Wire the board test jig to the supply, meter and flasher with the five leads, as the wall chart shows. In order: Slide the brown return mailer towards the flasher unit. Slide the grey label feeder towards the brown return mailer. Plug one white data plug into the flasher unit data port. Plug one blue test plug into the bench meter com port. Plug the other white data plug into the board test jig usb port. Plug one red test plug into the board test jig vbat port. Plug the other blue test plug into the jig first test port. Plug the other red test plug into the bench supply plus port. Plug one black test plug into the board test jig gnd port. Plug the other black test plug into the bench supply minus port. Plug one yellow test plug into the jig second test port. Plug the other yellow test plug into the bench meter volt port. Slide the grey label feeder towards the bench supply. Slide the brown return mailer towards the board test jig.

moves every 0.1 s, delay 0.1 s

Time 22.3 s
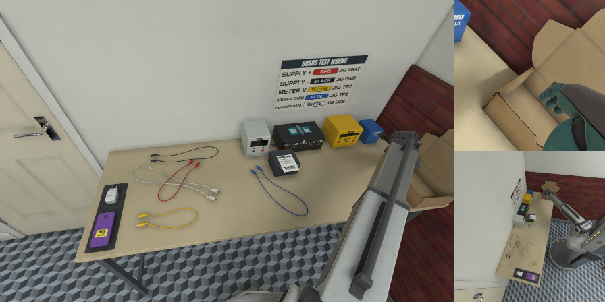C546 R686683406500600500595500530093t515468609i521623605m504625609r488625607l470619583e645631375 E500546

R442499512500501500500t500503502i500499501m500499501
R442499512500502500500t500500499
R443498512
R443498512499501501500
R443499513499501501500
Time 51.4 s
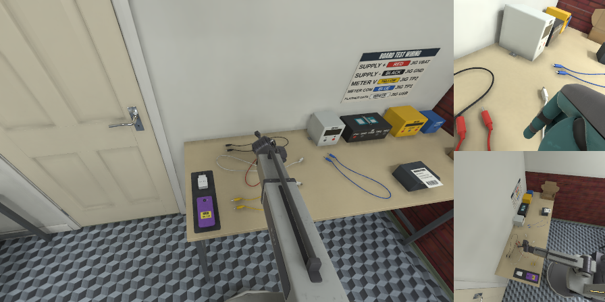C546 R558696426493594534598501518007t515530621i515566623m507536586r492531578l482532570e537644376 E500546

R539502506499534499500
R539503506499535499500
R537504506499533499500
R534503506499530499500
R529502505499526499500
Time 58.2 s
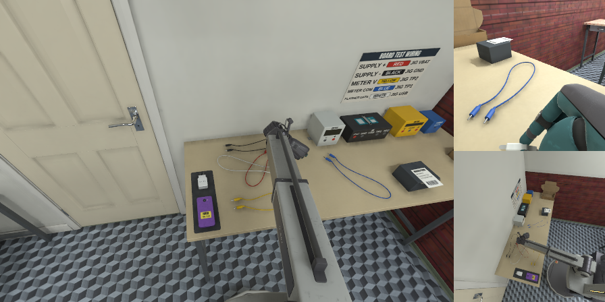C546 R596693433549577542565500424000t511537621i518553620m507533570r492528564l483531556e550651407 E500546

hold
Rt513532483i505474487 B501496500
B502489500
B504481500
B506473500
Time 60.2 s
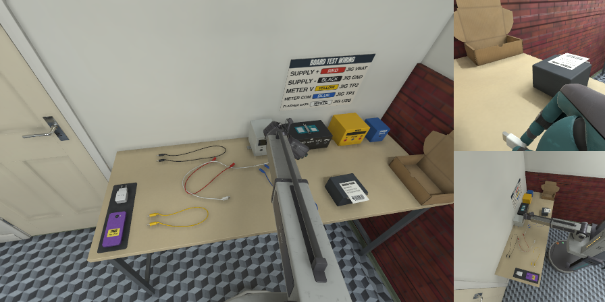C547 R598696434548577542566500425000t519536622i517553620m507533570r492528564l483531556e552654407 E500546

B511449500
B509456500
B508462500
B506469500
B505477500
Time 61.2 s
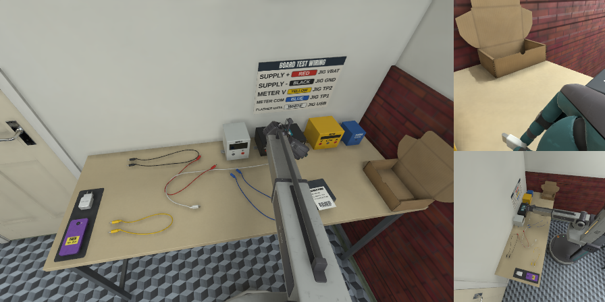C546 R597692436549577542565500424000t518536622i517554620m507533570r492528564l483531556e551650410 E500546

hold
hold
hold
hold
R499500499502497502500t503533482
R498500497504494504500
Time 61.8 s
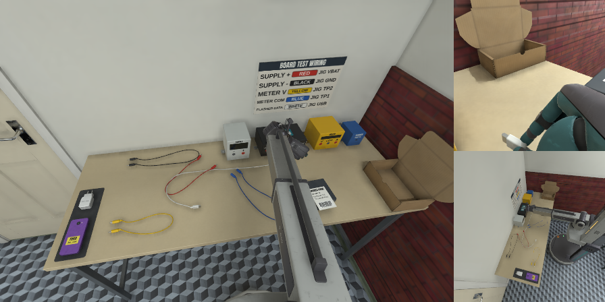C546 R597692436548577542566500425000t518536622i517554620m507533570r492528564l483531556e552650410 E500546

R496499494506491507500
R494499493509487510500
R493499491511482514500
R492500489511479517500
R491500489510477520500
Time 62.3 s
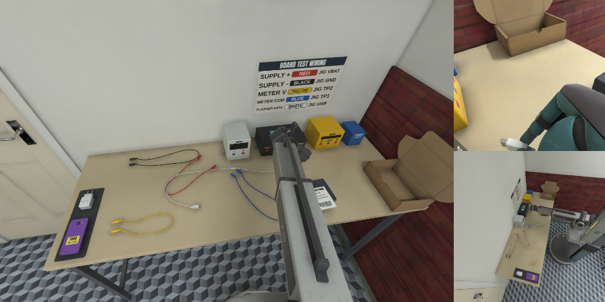C546 R594692434526576560578520440000t514537622i517554620m507533570r492528564l483531556e555645394 E500546

R490499489510476522500
R490499490508476522500
R490499491506476523500
R490499492504476523500t509533482i505475488
R491499493503477522500
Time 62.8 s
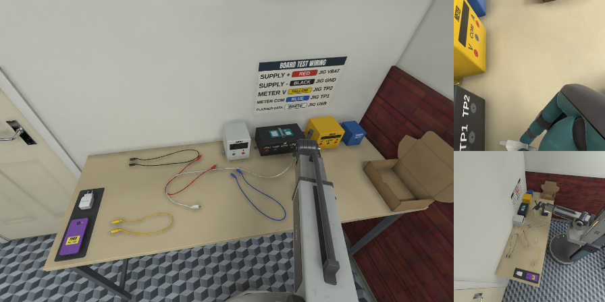C546 R585691428464562570577562485000t513537622i517554620m507533570r492528564l483531556e572640372 E500546

R492499495502481519500
R494499497501484515500
R496499498500488511500
R497500499499492507500
hold
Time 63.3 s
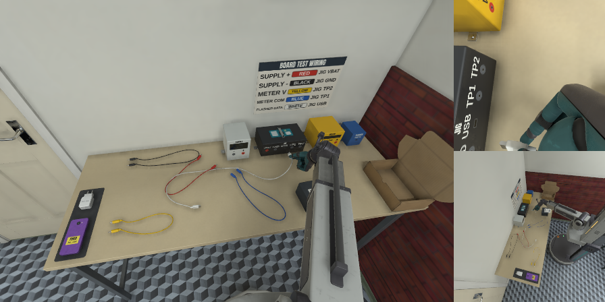C546 R581690425431546556559581506000t513537622i517554620m507533570r492528564l483531556e588641370 E500546

R500500500t510533481
hold
hold
R500503504500499504500
R501506507499499508500
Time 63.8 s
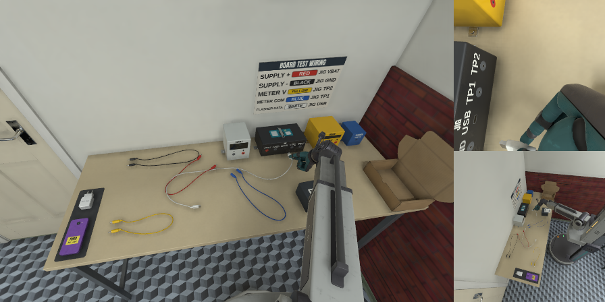C546 R580690425429545554557582506000t513537622i517554621m507533570r492528564l483531556e589641370 E500546

R502511511498500513500
R502514514498500518500
R502515515498499519500
R502514514499499517500t511534481i505476489
R502511511499499513500
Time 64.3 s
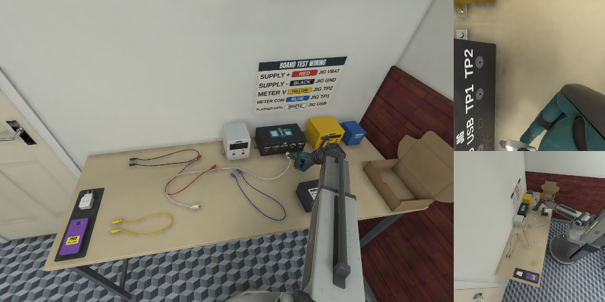C546 R580696431419525553531595504000t514537622i517554621m507533570r492528564l483531556e599650378 E500546

R501507507498500510500
R500505505496500510500
R500505504494500511500
R500504503493500512500
R500504503493499513500
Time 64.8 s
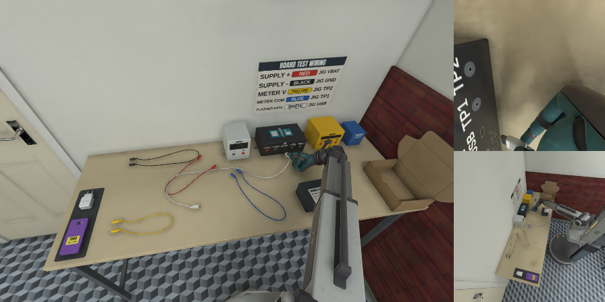C546 R580699435415511552513599499000t517537622i517554621m507533570r492528564l483531556e607658384 E500546

R501505504493499513500
R500505504493500512500
R500503502496500507500
Rt505533480
hold
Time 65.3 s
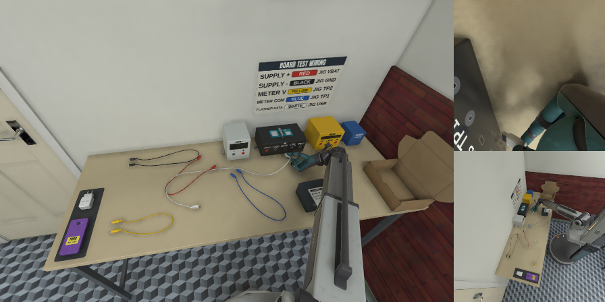C546 R580701436414499551491599487000t519538622i517555621m507533570r492528564l483531556e613665390 E500546

hold
R501498499500501495500
R503497497500503489500t503532481i505474488
R504498495501504483500
R504500494501505479500
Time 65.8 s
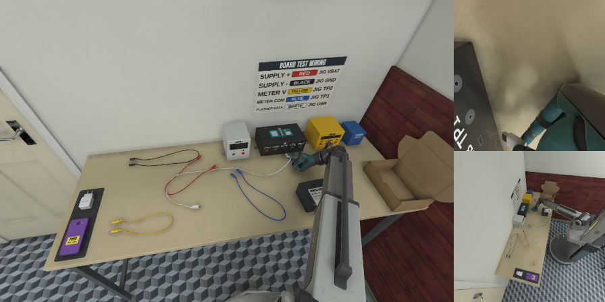C546 R581700435416508553502599488000t519538622i517555621m507533570r492528564l483531556e611662388 E500546

R504502493501506477500
R505504492501507476500
R505507492501506476500
R505508493501506476500
R504508494501506480500
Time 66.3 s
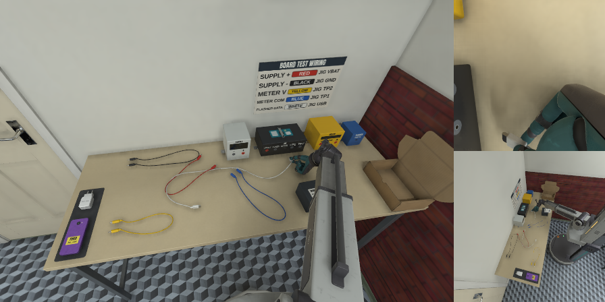C546 R585703431430538561539591488000t518538621i517556621m507533570r492528564l483531556e597652379 E500546

R504507495500505484500
R503506497500503488500
R502504498500502492500
R502503498500501496500
R501503499t502525487i504480492r500500499
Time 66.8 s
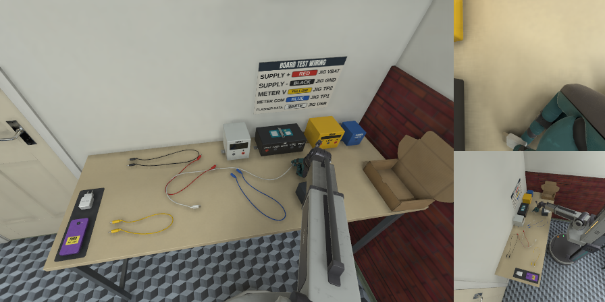C546 R587707429447554565561578486000t518538621i517556621m507533570r492528564l483531556e587652375 E500546

R501501500t500509497i501493498
R501498500500501500500t500499500i500501500r499500500
R506496498r499500500
R511493496t501500499r500500499
R510487496t501500499i500501500r500500499
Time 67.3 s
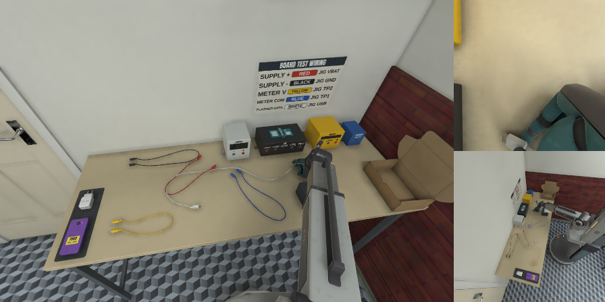C546 R588706428448554566562577485000t518536622i516557621m507533570r492528565l483531556e587652374 E500546

R505483498499500499500t501498499i500502500
R501485500497500494500t499494500i499507501m500500505r500500503l500500503
R497489500495501488500t498492500i499510501m500501510r500499505l500500509
R494493500492502482500i499508501m500502511r500502509l500500506
R492495501490503478500t498496500m500502506l500500506
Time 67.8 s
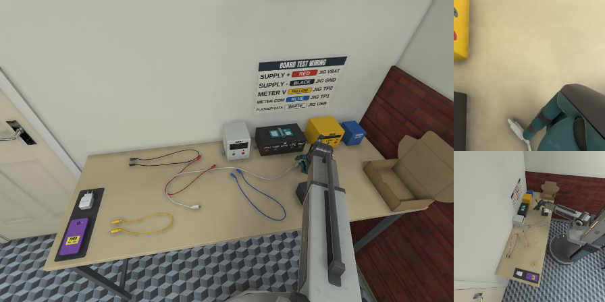C546 R591699427453561564568571482003t517530621i516564622m507533575r492528568l483530560e585644374 E500546

R491496502487504476500m499503505r500501504l500502507
R490496502485505475500m499501503r499502504l500502507
R490496502485505475500t499500501m500501503r499501503l500501502
R491497503486505477500m500501502l500501502
R492498503487505482500m500501502r500500501l500501502
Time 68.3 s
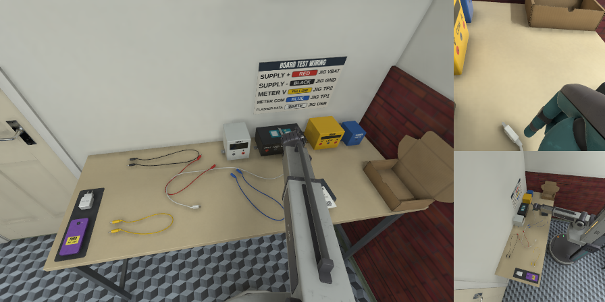C546 R587697426490588547589530464011t516526622i515568623m506536584r491531577l482532569e563642385 E500546

R494499502490504486500m500500502
R496499501493503490500
R497500501495502494500m500500501
R498500501497501497500
hold
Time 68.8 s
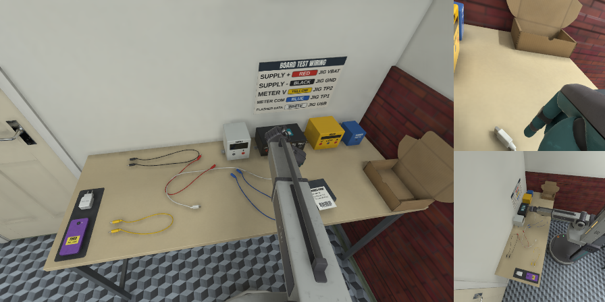C546 R585697426514594531590501456011t515527622i515568623m506536587r491531579l482533570e551645395 E500546

hold
hold
hold
R501501501
R502501501
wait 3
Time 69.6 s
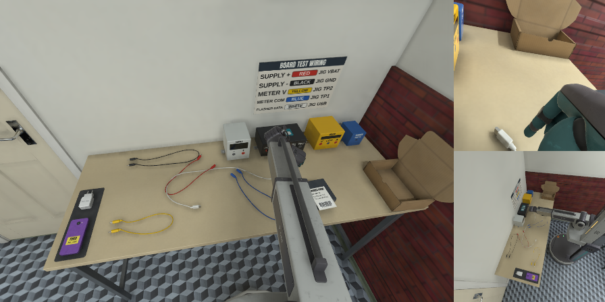C546 R585697426515594531590500456011t515527622i515568623m506536587r491531579l482533570e551646396 E500546

R503503502500503500500t500501500i500499500
R506505503500507500500t501508498i501492499m500500499r500500498l501500500
R510508505500512500500t500502500i500498500m500500501r500500499l500500501
R513510507500515500500t500506498i500495499m500499500l501500500
R514511508500515500500t499498500i499502500m500500501l500500501
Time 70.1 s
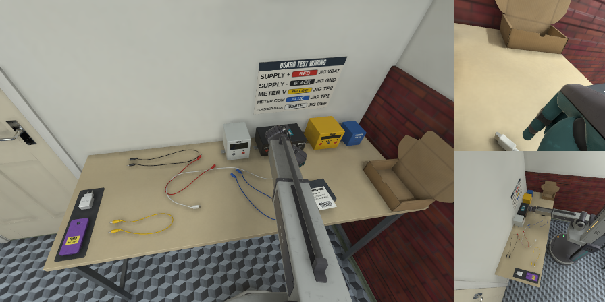C546 R589700428519594529583500444004t516531622i516564623m506536587r491531578l482532570e553648400 E500546

R512511507500514500500
R509512505499510500500t500497501
R505513503499506500500i500501500
R502513502
R501512500
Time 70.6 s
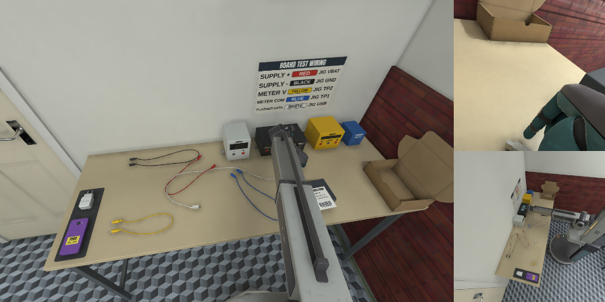C546 R593706430524594524571500429007t515529622i515565622m506536587r491531578l482532570e558654411 E500546

R501508500
hold
hold
Rt498500500
Rt497500501
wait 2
Rt497500501
Ri500504501
R501505501501500498500t498501500i500501500
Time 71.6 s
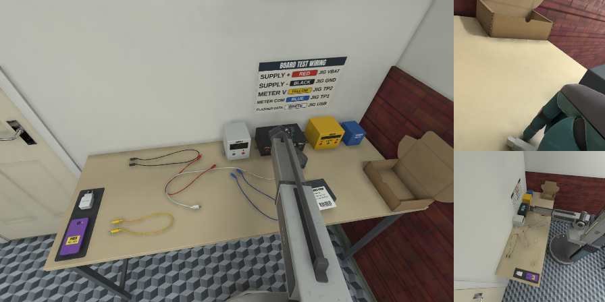C545 R594708430523594525571501429006t516530622i515565622m506536587r491531578l482532570e558656411 E500546

R500505500503500496500i500498500
R500504499506500492500t499504499m500500499
R500503499509501489500t499511496i501490498m500499496r500499497l501500498
R499503498511501488500t501520493i503482495m500498496r500499496l502499496
R498502498511500488500t501521492i503480494m500498496r500499496
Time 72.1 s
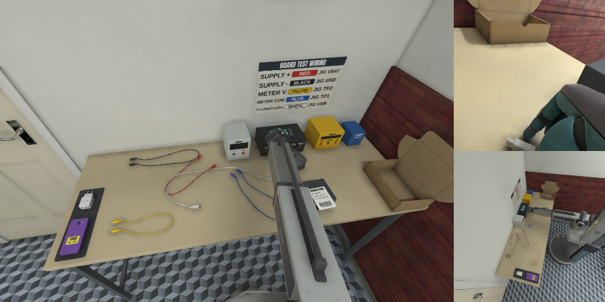C546 R593708430533588533570500429001t516534621i516563622m506536586r491531578l482532570e554658407 E500546

R499500499509500490500t502515494m500498496r500499496l502499496
R500500499506501494500t501512495i502487496m500498496r500499496l501499496
R500500500503501497500t502515494i503483494m500499496r500499496l501499496
R500500500501500498500t502516494i503482494m500499496r500499496l501499496
R500501501t502517493i503481493m501499496r500499496l501500497
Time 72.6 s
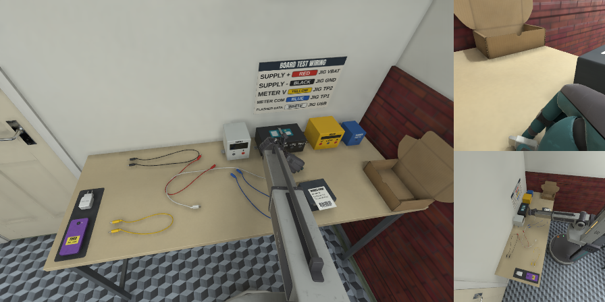C546 R593708430545577544570500428000t516540619i516559621m506533580r492529572l483530563e549664402 E500546

Rt502517493m501499496r500499496l501500497
Ri504480493m500499496r500499496
Rt502518492m500499496r500500496l500501498
Ri502479492m500500496r500500496
Rt504520491i494479490l500501499
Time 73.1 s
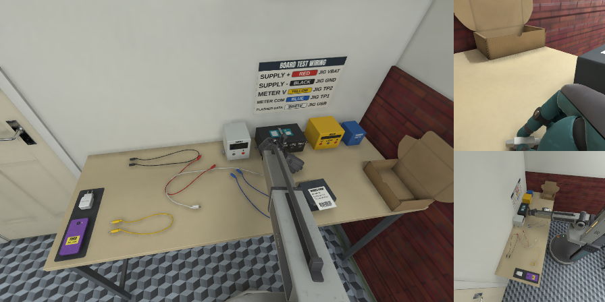C546 R593708430546577545570500429000t515542620i526556621m507532574r492528567l484530558e548664402 E500546

Rt507520491i496478490m500500497r500500497
Rt509520492i502477491
hold
hold
hold
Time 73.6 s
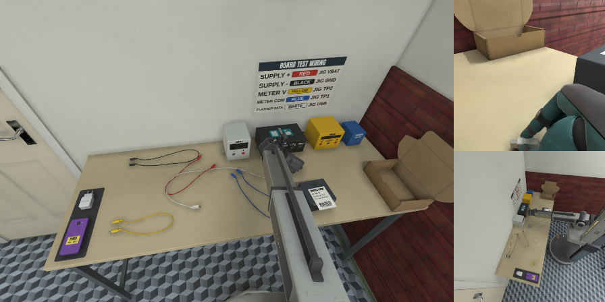C546 R593708430546577545570500428000t513543620i518560622m507532570r492528565l483531556e548664402 E500546

Rt509520490i502475490r500501498
hold
hold
Rt509520490i503476491
hold
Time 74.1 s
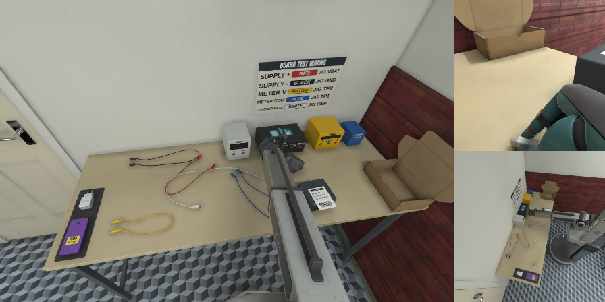C546 R593708430546577545570500429000t514542621i517560622m507532570r492529564l483531556e548664402 E500546

hold
Ri502474490
hold
Rt508521489i502476490
hold
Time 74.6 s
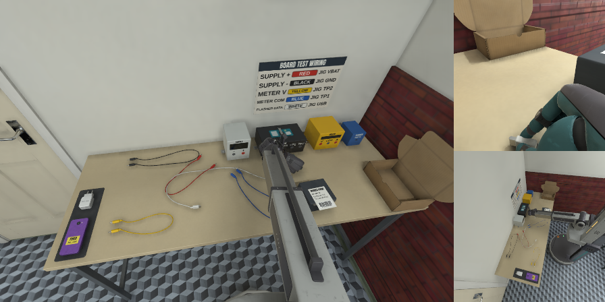C546 R593708430546577545570500428000t516541621i518559622m507532570r492529564l483531556e548664402 E500546

hold
Rt507522489i504477492
hold
Rt501522489
hold
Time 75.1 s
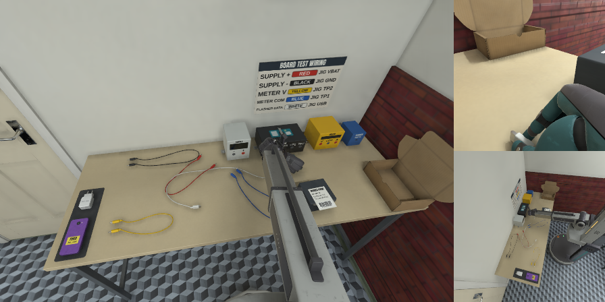C546 R593708430546577545570500429000t522541621i516558621m507532570r492529564l483531556e548664402 E500546

Rt499519491i503483494
Rt500507497i501493498r500500499
Rt501500500i500501500r500500501
R500499500t501500500r499500500
Rt500500499i500501500r500500499
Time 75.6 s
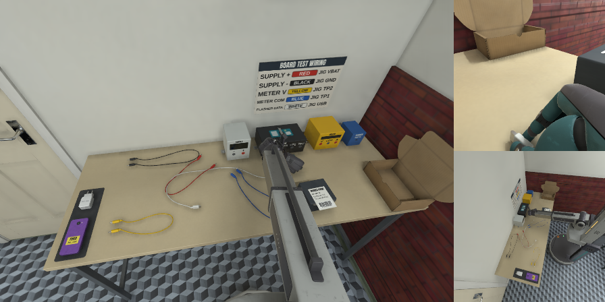C546 R593708430546577545570500429000t523539622i516558622m507532570r492529564l483531556e548664402 E500546

Rt500500499r500500499
Rt500498499i500502500
Rt497493500i499506501m500500503r500500503l500500502
Rt495492501i499507501m500499507l500500508
Rt494494501i499504501m500502510r499501509l500500506
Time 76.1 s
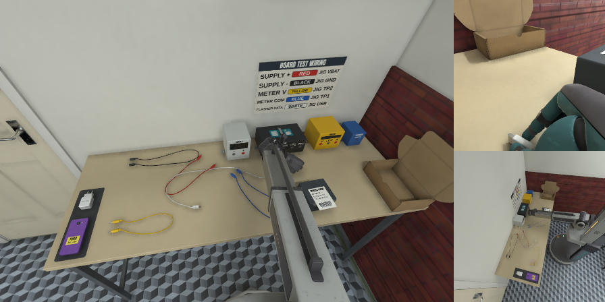C546 R593708430546577545570500429000t523536621i516562622m507532571r492529565l483531557e548664401 E500546

Rt495497500i500501500m500502506l499501509
Rt497499500i500499500m500501504r499502506l499501505
Rm500501503r500502504l500501504
Rt499500500m500501503r500501503l500501502
Rm499503506l500501504
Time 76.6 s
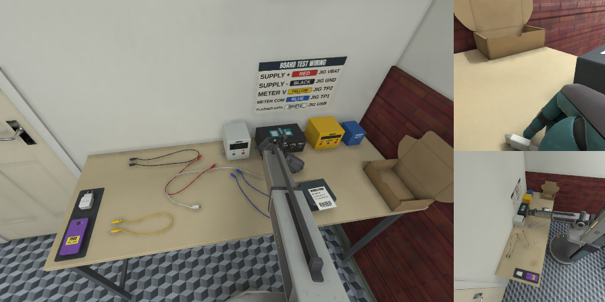C546 R593708430546577545570500429005t516530622i515565623m507534581r492531576l482532567e548664401 E500546

Rt499500500
hold
R501501500t499500500
R502501501500505500500
R504501501500510500500t499501500i500499500
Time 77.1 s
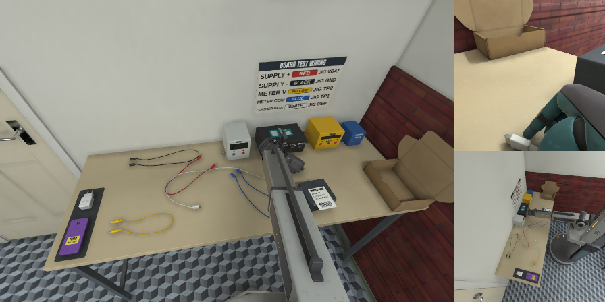C546 R593708429547577544569500428006t516530622i515565623m506536586r492531578l482532570e548664401 E500546

R503501501500508500500t499504500i501495499
Rt499504500
R501501501t499504500i500498500
Rt499504500i500498500
Rt499504500i500497499
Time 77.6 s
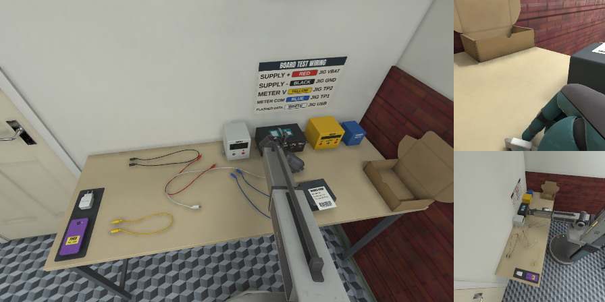C546 R594708430550576540562500422000t516534622i516561622m506536586r492531578l482532570e549664406 E500546

Rt499505499i500499500
Rt500518493i502486496m500499497r500499497l501499498
Rt503531484i505471488m501498496r500499496l501499496
Rt503526486i505473488m501498496r500499496l502499496
Rt502518492i503484494m500498496r500499496l502500496
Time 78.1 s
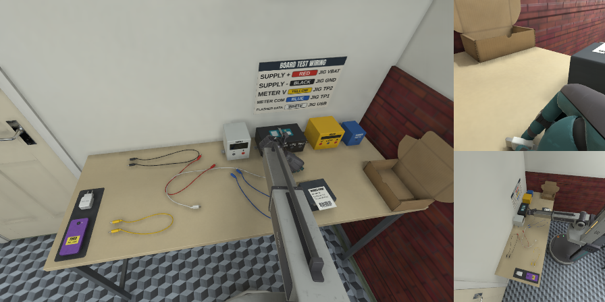C546 R594708430550576540562500422000t516539621i517557621m506536584r492530576l482532568e549664406 E500546

Rt501508497i501493498m500498496r500499496l502500496
Rt500505498i500495499m500498496r500499496l501499496
Ri500493498m500499496r500499496l501499496
Rm500499496r500499496l500499496
Rt500507498i501491497m500499496r500499496
